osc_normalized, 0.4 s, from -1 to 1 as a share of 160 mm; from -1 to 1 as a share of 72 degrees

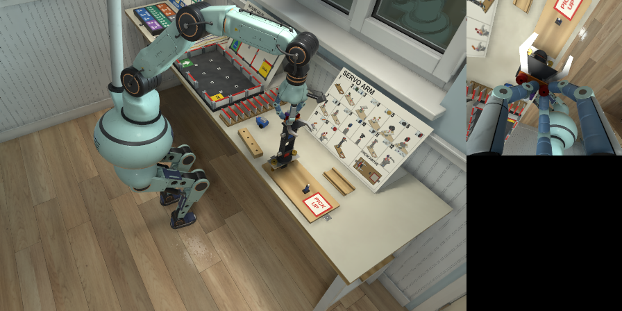R 338 -467 1025, 0 1 -100, -100 -8 0, 18, tips 0 -18 146, 14 8 145, -14 8 145. Base. Camera -188 -1098 1734, 30 59 -75, 90 -44 2

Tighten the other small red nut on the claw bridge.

[0.000, 0.000, 0.000, 0.000, 0.000, 0.000, 0.64, 0.000, -0.010, 0.006, 0.016, 0.007, 0.008, -0.014, 0.008, 0.006, 0.000, 0.000, 0.000]
